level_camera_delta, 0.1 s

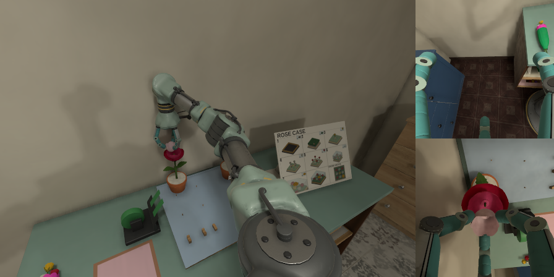R -152 410 643, 0 100 0, -21 0 -98, 36, tips 0 -25 146, 22 13 146, -24 13 146. L -483 265 -316, -52 64 57, 60 -19 77, 142, tips 0 82 147, 71 -41 147, -71 -41 147. Base. Head -61 31. Camera 668, 0 51 86, 100 0 0

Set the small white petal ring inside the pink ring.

R504502501500500504485t500503499i496497499m504498499 L500500500 B500500500
